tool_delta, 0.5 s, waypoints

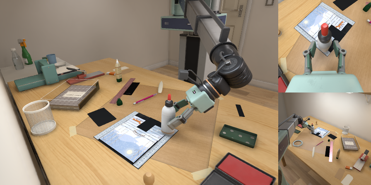R 84 325 462, -76 65 0, 0 0 100, 54. Camera 382, -2 44 90, 100 5 0

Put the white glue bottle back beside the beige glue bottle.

R505500506500500500500
